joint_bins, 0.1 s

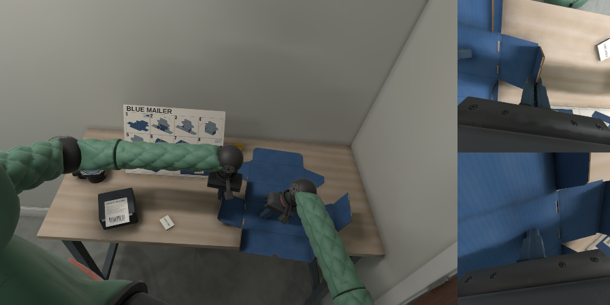R joints 24 40 -41 92 74 -79 14, 692 -239 867, -12 48 -87, -21 84 50, 0. L joints 49 18 -75 98 51 -98 86, 655 -79 953, -2 6 -100, -23 97 6, 3. Torso joints 934. Base. Camera 65 -263 1882, 64 19 -75, 35 -93 7

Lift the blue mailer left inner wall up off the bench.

128 128 128 128 128 128 128 0 131 123 128 125 130 123 129 9 128 128 128 128
